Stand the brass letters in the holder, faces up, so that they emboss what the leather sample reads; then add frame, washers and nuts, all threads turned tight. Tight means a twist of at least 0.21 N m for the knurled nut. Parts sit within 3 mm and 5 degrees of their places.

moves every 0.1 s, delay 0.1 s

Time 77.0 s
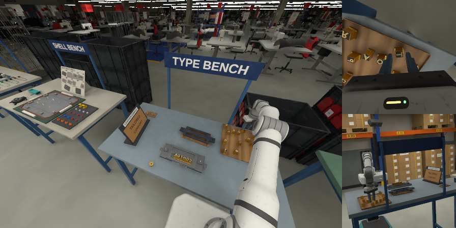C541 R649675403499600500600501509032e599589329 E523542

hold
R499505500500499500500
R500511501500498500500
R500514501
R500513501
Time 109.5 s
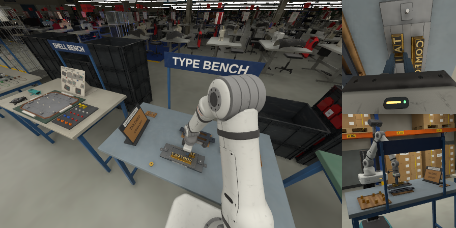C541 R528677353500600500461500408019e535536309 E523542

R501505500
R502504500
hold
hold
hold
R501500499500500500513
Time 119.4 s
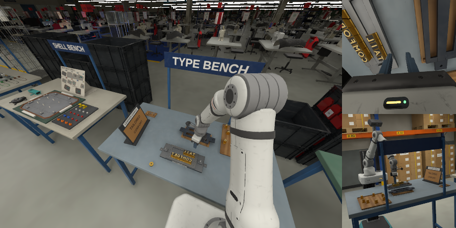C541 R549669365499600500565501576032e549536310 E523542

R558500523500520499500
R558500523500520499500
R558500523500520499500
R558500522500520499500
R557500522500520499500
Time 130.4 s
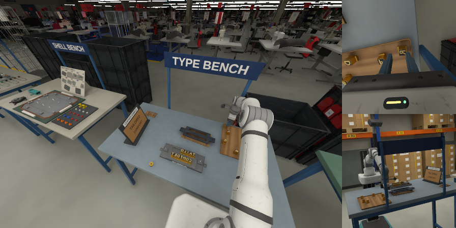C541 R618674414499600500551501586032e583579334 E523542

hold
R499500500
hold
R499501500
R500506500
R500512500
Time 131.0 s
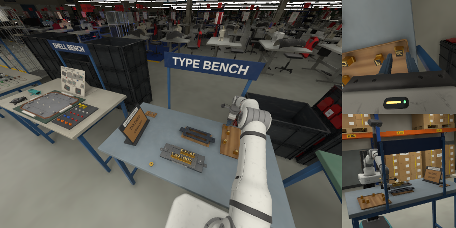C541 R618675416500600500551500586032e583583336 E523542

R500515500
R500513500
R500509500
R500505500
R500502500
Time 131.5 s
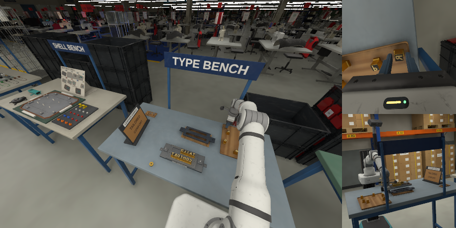C541 R618681416500600500551500586032e584586337 E523542

R500501499499499500500
hold
R500500500500500500468
hold
R500499500
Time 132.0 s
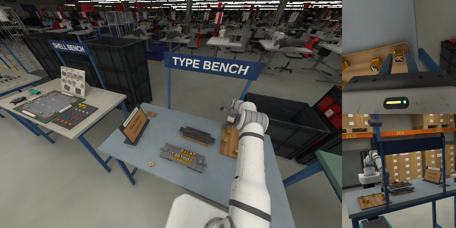C541 R618682416500600500551500586032e584587337 E523542

hold
hold
hold
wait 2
R500492500
R499482499
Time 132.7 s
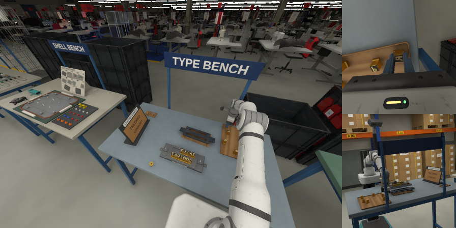C541 R618682416500600500551500586019e584587337 E523542

R495468493
R489462484500501500500
R477467472500507500500
R465479463500515500500
R454490464499529500500
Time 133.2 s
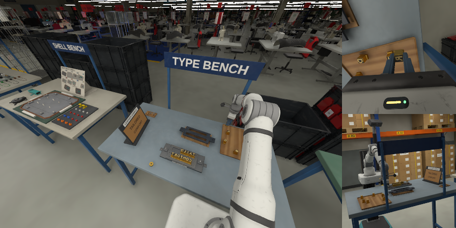C541 R611667408500600500556500583019e580570331 E523542

R447496470499542500500
R443500473499548501500
R443500474500549501500
R444499474500549500500
R444499474500549500500
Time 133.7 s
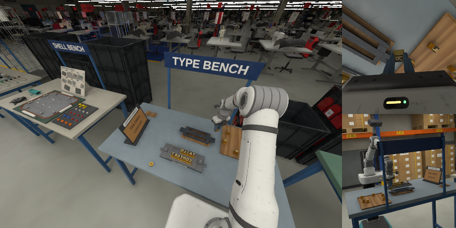C541 R583665393500600500598500519019e566550322 E523542

R443500474500549501500
R444500474500549501500
R444499474499550501500
R444499474499550500500
R444499474500549500500
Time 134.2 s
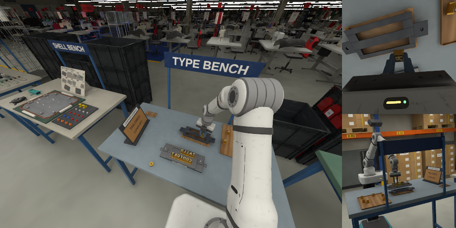C541 R550665378500600500571499429019e548539314 E523542

R444499474500549500500
R444499474500549501500
R444500474500549501500
R446500475500548500500
R451503477500544500500
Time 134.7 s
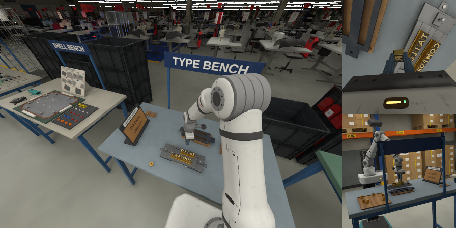C541 R521665365501600500490500400019e533534307 E523542

R469516484500530501500
R487527491500516501500
R499527496500507500500
R502518498500502500500
hold
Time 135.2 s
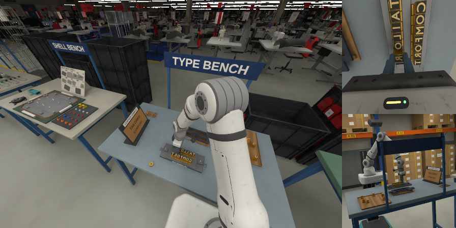C541 R512675359500600500461500408019e527538309 E523542

R501501500
hold
R500500500
hold
hold
hold
R500500500
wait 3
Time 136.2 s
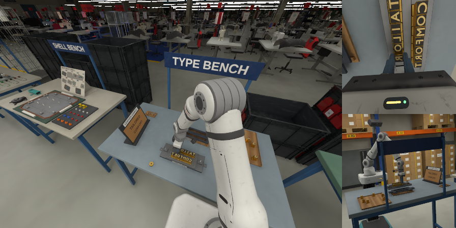C541 R513676360500600500462500408019e527539311 E523542

R500500500
R500502500
R500504500
R501505499
R501504499
R502503499
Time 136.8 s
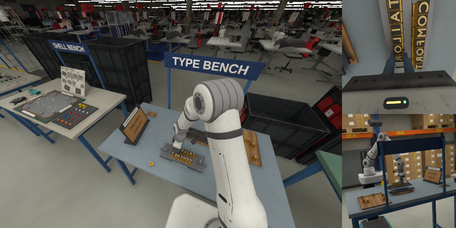C541 R513678359500600500462500408019e527540312 E523542

hold
hold
hold
R500500500500500500513
hold
hold
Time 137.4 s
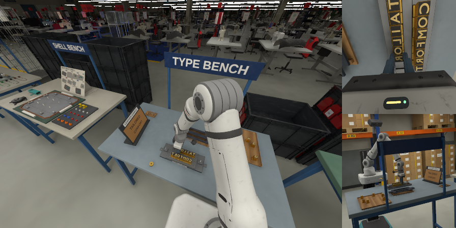C541 R513679359500600500461500408019e527540313 E523542

hold
hold
hold
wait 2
R500492500
R502484500
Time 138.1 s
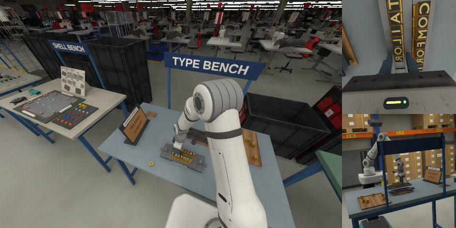C541 R513679359500600500461500408032e527540313 E523542

R514477502500495500500
R530476504500490500500
R546483508500485500500
R556494510500481500500
R561500511500480500500
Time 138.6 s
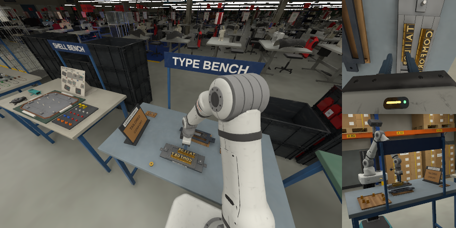C541 R528669362500600500477500403032e534535308 E523542

R562500511500480500500
R562500510500479499500
R561500510500479499500
R561500510500479499500
R562500511500479499500
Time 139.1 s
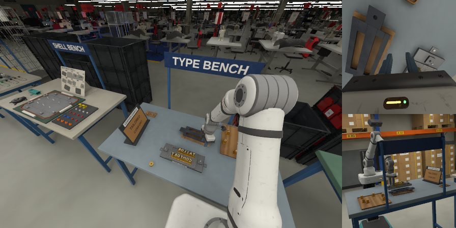C541 R560669367499600500514500401032e552536310 E523542

R562500510500479499500
R561500511500479500500
R561500511500479500500
R562500511500480499500
R562500510500480499500
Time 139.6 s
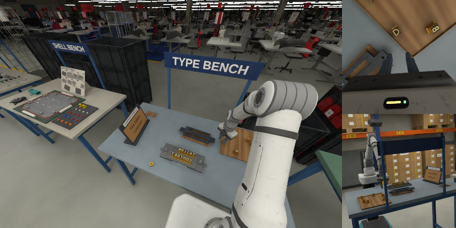C541 R593669372499600500550500413032e568541313 E523542

R561500510500479500500
R561500510500479500500
R561500511501479499500
R561499511501480499500
R559500510500481499500
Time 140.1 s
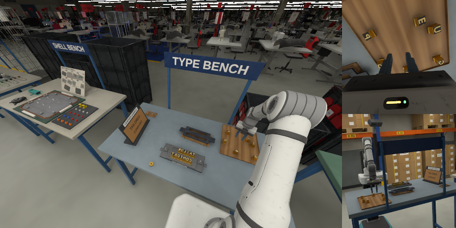C541 R629669378500600500581500441032e589554316 E523542

R550505508500483500500
R538511506500487500500
R522513504500492499500
R508512502
R501507500
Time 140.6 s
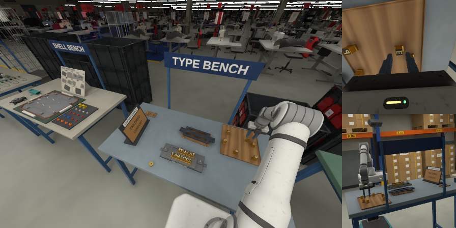C541 R646674380500600499591500458032e598564318 E523542

hold
hold
hold
R499506500500499500500
R499512500
R500515500
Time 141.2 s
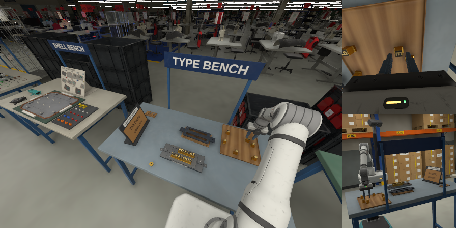C541 R646676380500600500591500458032e598566319 E523542

R500513500
R500509499
R500505500
hold
R500500500
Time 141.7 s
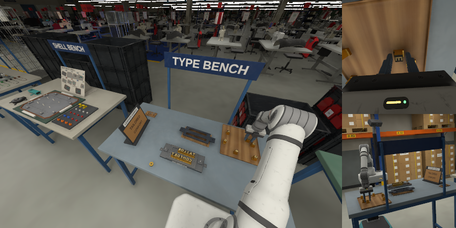C541 R646682380500600499591500459032e599569320 E523542

R500499500501500500468
hold
hold
hold
hold
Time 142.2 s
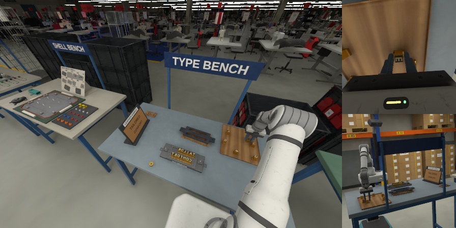C541 R646682380500600500591500459020e599569320 E523542

hold
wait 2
R500492499
R499482499
R496465499500501500500
R488455498500503500500
